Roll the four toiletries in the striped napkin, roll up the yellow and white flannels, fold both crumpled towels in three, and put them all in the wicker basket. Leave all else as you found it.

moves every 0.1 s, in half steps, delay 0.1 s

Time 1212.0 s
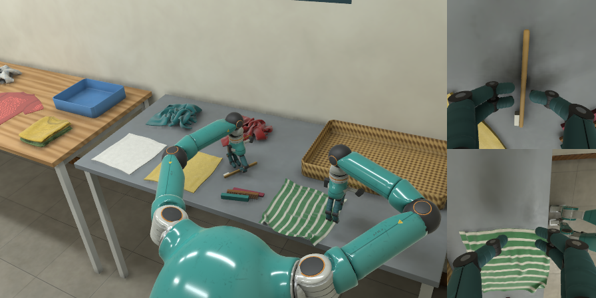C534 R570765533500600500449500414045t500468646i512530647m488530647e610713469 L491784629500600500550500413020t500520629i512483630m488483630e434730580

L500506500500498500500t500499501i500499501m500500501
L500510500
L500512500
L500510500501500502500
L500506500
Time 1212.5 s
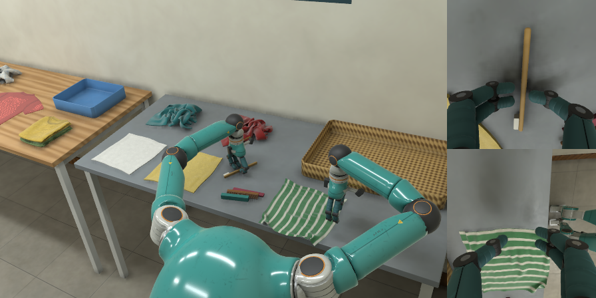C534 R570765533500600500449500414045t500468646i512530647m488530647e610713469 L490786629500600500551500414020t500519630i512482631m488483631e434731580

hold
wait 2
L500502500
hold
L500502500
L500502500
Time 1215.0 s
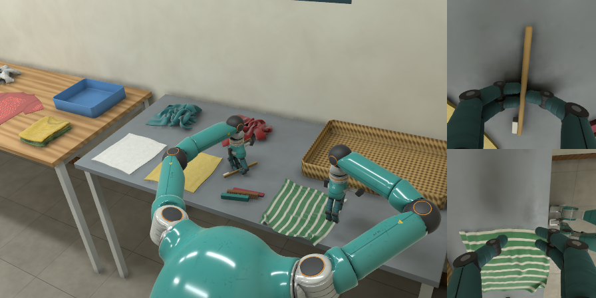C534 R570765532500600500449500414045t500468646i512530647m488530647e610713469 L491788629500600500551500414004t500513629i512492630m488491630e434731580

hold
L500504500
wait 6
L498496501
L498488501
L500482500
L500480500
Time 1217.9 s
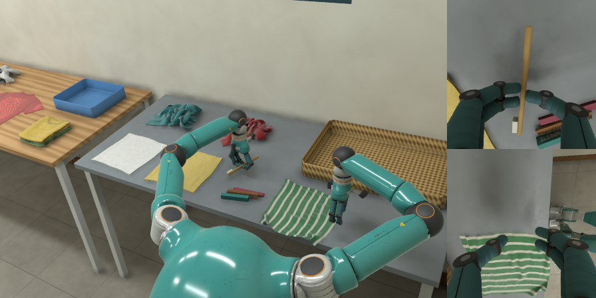C534 R574766531500600500449500414045t500468646i512530647m488530647e612714466 L495778622500600500569500427004t500513629i512492631m488491630e434727580

R519506492 L522486461497466499500
R516506491 L523488463498466501500
R514506492 L526490461500468500500
R513504495 L525494459500468500500
L525496459497466499500
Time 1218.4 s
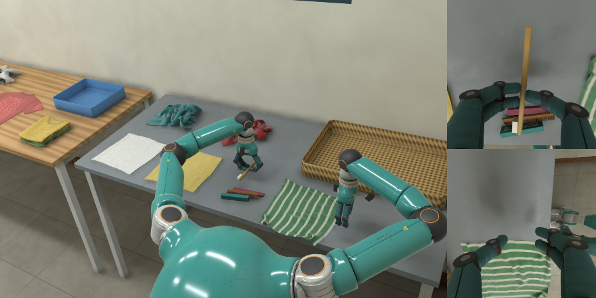C534 R578767529500600500449500414045t500468646i512530647m488530647e613715462 L502774610500600500589500454004t500513629i512492631m488491630e434725580

R502500499 L527496458497466499500
L527498458500468500500
L527498458500468500500
L527500458500466500500
L527500458500466500500
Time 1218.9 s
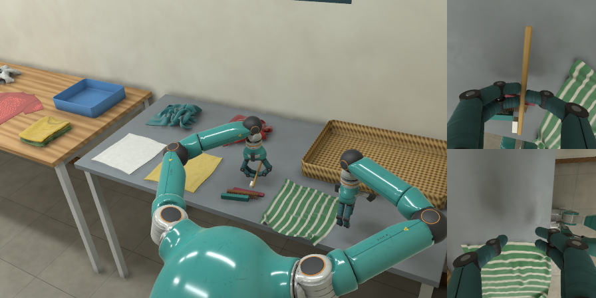C534 R578767529500600500449500414045t500468646i512530647m488530647e613715462 L509774600500600500598500481004t500513629i512492631m488491630e437725580

L527500458500468500500
L527500458497468499500t500497499m500503498
L527500458497466499500
L527500458500466500500
L527500458500468500500e521488498
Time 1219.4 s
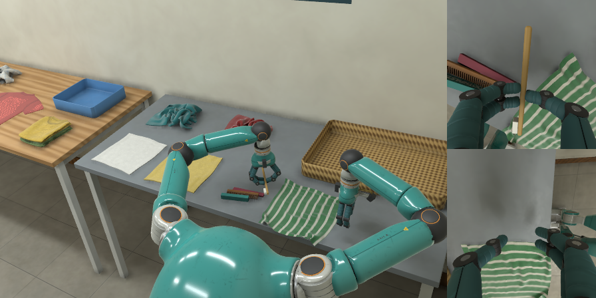C534 R578767529500600500449500414045t500468646i512530647m488530647e613715462 L516774588500600500599500512004t500513629i512492631m488492630e442725579

L527500458500468500500e521492498
L527500458500466500500e526496497
L527500458498466501500
L527498458499468498500
L526502456500468500500
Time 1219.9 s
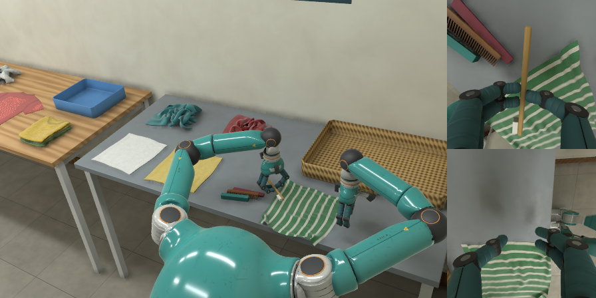C534 R578767529500600500449500414045t500468646i512530647m488530647e613715462 L523774577501600500591500541004t500513629i512492631m488492630e448724579

L527500458500468500500
L527500458498466501500
L531504456497466499500
L533506455500468500500
L535508451500470500500
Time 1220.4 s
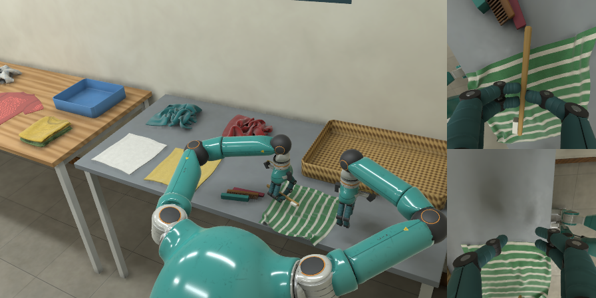C534 R578767529500600500449500414045t500468646i512530647m488530647e613715462 L531775565500600500574500567004t500513629i512492631m488492630e457723577

L537512450500470500500
L538514452499468498500
L537514455499468498500
L528516464500476500500
L521518475500484500500
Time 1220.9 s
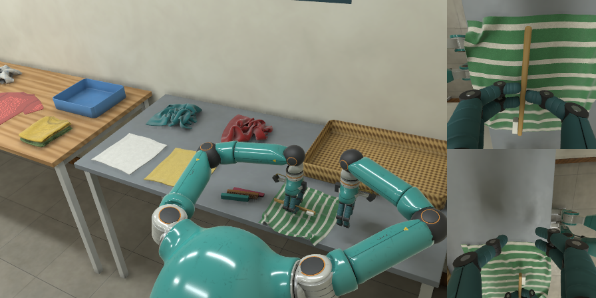C534 R578767529500600500449500414045t500468646i512530647m488530647e613715462 L540778553500600500554500584004t500513629i512492631m488492630e468725573

L512522484500490500500
L505524493
L502520499
L500516500
hold
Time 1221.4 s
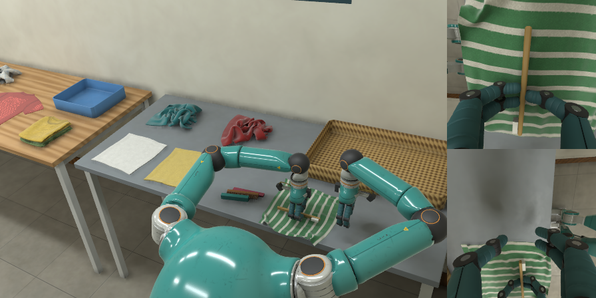C534 R578767529500600500449500414045t500468646i512530647m488530647e613715462 L542784551500600500550500587004t500513629i512492631m488492630e470727573

hold
L500500500
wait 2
L500504500
L500506500
L500506500
L500506500
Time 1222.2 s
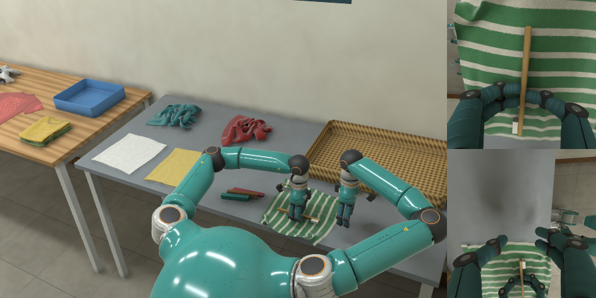C534 R578767529500600500449500414045t500468646i512530647m488530647e613715462 L542785551500600500550500587004t500513629i512492631m488492630e470728573

L500508500
L499508498
hold
L500500500
hold
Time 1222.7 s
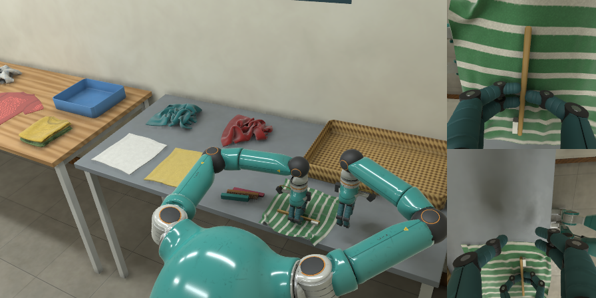C534 R578767529500600500449500414045t500468646i512530647m488530647e613715462 L542786550500600500550500587004t500513629i512492631m488492630e470729573

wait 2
Lt500498499m500502499
L500498500t500499500i500501500m500501500
Lt500501500i500499500m500499500
Lt500502500i500498500m500498500
Lt500504500i500496500m500496500
hold
Lt500501500i500495500m500496500
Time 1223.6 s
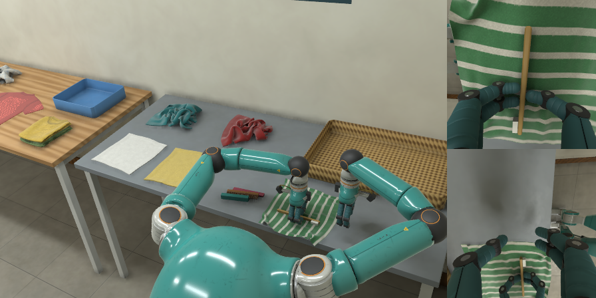C534 R578767529500600500449500414045t500468646i512530647m488530647e613715462 L542786550500600500550500587010t500516630i512489631m488489631e470729573

Lt500499500
hold
Lt500502500i500497500m500497500
Lt500502500m500497500
hold
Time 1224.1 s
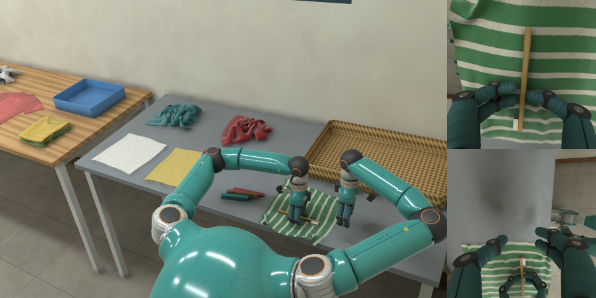C534 R578767529500600500449500414045t500468646i512530647m488530647e613715462 L542786550500600500550500587016t500517630i512484631m488484631e470729573

hold
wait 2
L500494500501502502500
L500488500
L500482500
L495476503t500501500i500499500m500499500
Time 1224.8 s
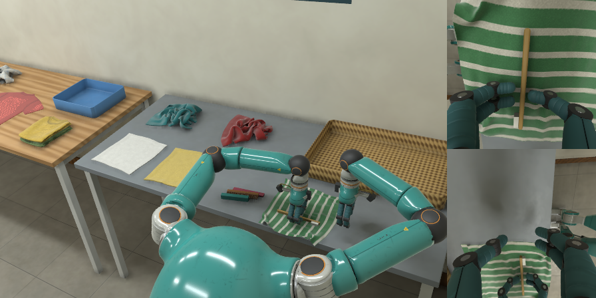C534 R578767529500600500449500414045t500468646i512530647m488530647e613715462 L542784550500600500551500586018t500518630i512483631m488483631e470727573

L484474509500498500500
L472474515500496500500t500502500i500498500m500498500
L455472527500494500500
L443470533500492500500t500502500i500498499m500498500
L436474537500492500500t500502500
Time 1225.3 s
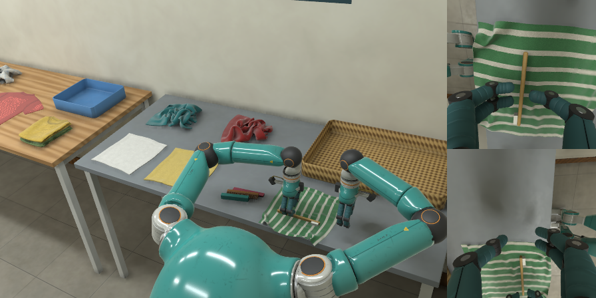C534 R578767529500600500449500414045t500468646i512530647m488530647e613715462 L533776556500600500547500588022t500520630i512481631m488481631e461724576

L432478539500492500500i500498500e431484515
L427486542498492501500m500499500e423482512
L422494545498490501500t500501500m500499500e417490511
L420498546501490502500
L418496547501490502500t500501500i500499500m500499500
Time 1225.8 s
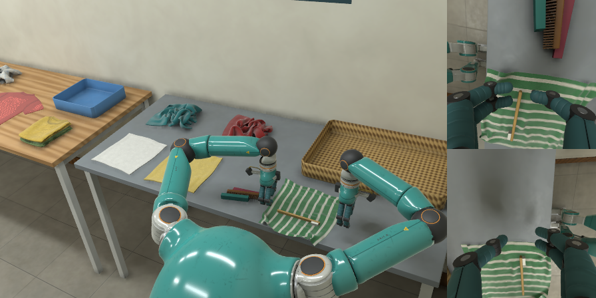C534 R578768529500600500449500414045t500468646i512530647m488530647e613715462 L513773568500600500539500592025t500521629i512480631m488480631e439721579

L420496546500490500500
L420500546500488500500t500501500m500499500
L418500547500488500500
L422504545499490503500
L438514536499494503500
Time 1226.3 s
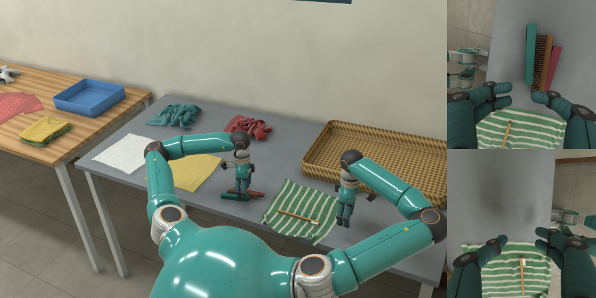C534 R578767529500600500449500414045t500468646i512530647m488530647e613715462 L491773580500600500530500595027t500522629i512479631m488479631e417721576

L459522525
L475524516
L485520510
L493512504
hold
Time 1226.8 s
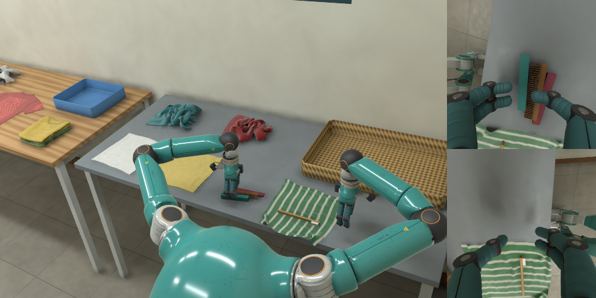C534 R578767529500600500449500414045t500468646i512530647m488530647e613715462 L484778584499600500529500596027t500522629i512479631m488479631e410722575

hold
L500500500
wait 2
L500502500
L500508500
L498512501
L498512501501498497500
L498512501
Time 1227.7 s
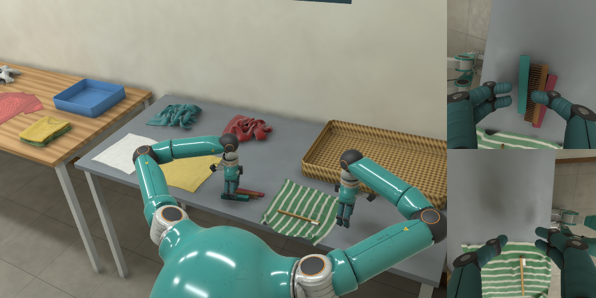C534 R578767529500600500449500414045t500468646i512530647m488530647e613715462 L484780584499600500529500596027t500522629i512479631m488479631e410723575

L498510501
L499510503
L499510503
L500512500
L500510500
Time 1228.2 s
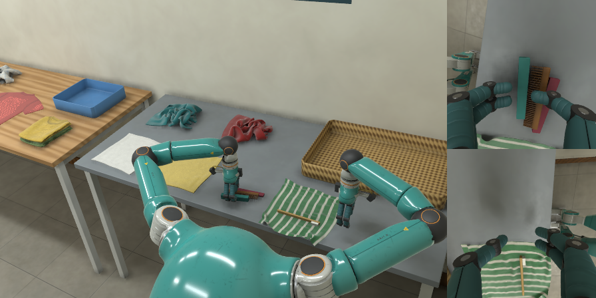C534 R578767529500600500449500414045t500468646i512530647m488530647e613715462 L484783585500600500528499596027t500522629i512479631m488479631e409724575

L500510500
L500510500
L500508500
hold
hold
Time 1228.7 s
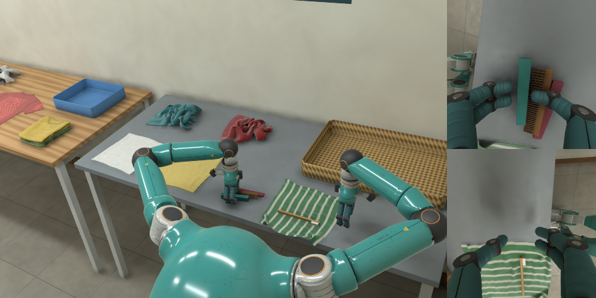C534 R578767529500600500449500414045t500468646i512530647m488530647e613715462 L484785585500600500528500596027t500522629i512479631m488479631e409725575

Lt500499500i500501500m500501500
L500500500i500501499m500501499
Lt500496499i500503499m500503499
Lt500499500i500501500m500501500
Lt500498499i500502499m500502499
Lt500497499i500503499m500503499
Lt500501500i500501500m500501500
Lt500499500i500502500m500502500
Lt500501501i500499501m500499501
Lt500499500i500501500m500501500
Lt500497501i500503501m500503501
Lt500499500i500501500m500501500
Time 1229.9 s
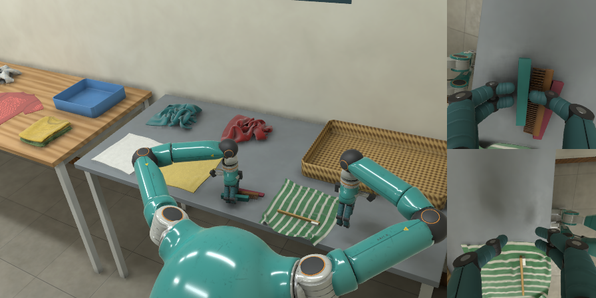C534 R578767529500600500449500414045t500468646i512530647m488530647e613715462 L484785585500600500528499596019t500519629i512483630m488483630e409725575

Lt500497499i500502499m500502499
Lt500500499i500501500m500501500
Lt500498499i500502499m500502499
Lt500498501i500502501m500502501
Lt500499500i500501500m500501500
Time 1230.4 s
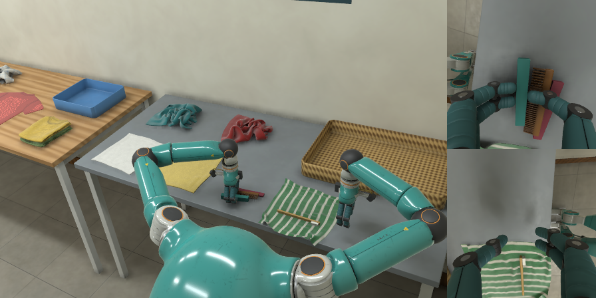C534 R578767529500600500449500414045t500468646i512530647m488530647e613715462 L484785585500600500528500596014t500516629i512485630m488485630e409725575

Lt500498499i500502499m500502499
hold
Lt500496499i500503499m500503499
hold
Lt500497499
Li500503499
Lt500497498
Lm500503499
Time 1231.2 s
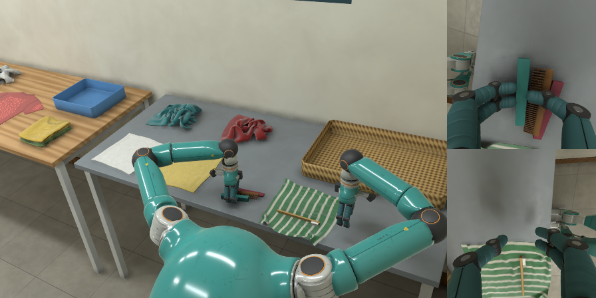C534 R578767529500600500449500414045t500468646i512530647m488530647e613715462 L484785585500600500528500596012t500515629i512486630m488486630e409725575

hold
hold
L500494500
L499486498
L499482498
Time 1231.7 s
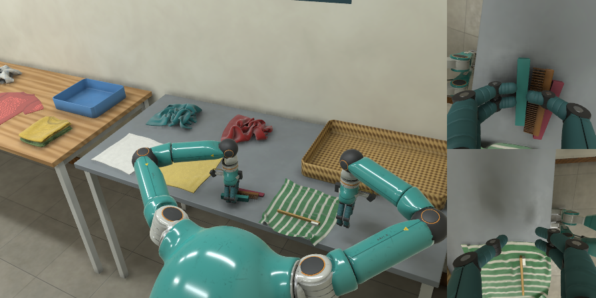C534 R578767529500600500449500414045t500468646i512530647m488530647e613715462 L484784584500600500528499596012t500515629i512486630m488486630e409724575

L499484498e501484497
L499484498498500501500e502488499
L499484498e502492499
L499486498
L499486498
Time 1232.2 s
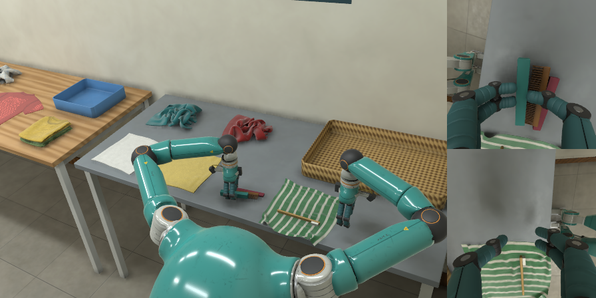C534 R578768529500600500449500414045t500468646i512530647m488530647e613715462 L483780584500600500528500596012t500515629i512486630m488486630e409722574

L500488500
hold
hold
hold
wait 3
L513498495500502500500
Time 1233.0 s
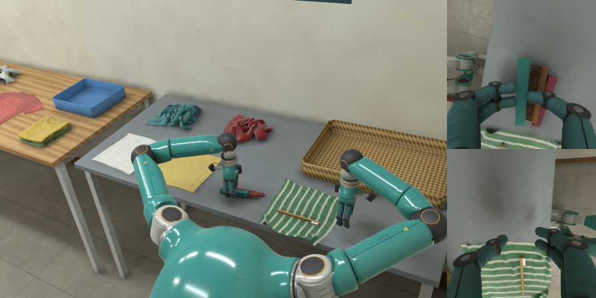C534 R578767529500600500449500414045t500468646i512530647m488530647e613715462 L483778584500600500528500596012t500515629i512486630m488486630e409721574

L528494489500504500500
L545490482500508500500
L557488478500510500500
L563488477500510500500
L565490476500510500500
